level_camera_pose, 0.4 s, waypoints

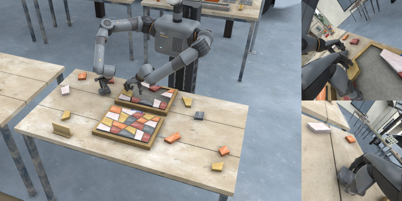R -317 1181 1599, 1 100 -1, -43 1 90, 42, tips 16 16 124, 26 74 125, 6 75 125, -13 42 57. L -111 1148 1531, 1 100 0, 89 -1 -46, 79, tips 16 1 124, 28 -94 125, 6 -94 125, -13 -40 64. Base. Camera 1190, 0 63 78, 100 0 0
R421795650501600499457501590042t500500500i500500500m500500500r500500500 L472787633501600500589499454079t500500500i500500500m500500500r500500500 B500500500

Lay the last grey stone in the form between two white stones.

R454784645500600500433500574027t501516497i499493499m500492498r500499500 L505787618501600500565499424079r500500502
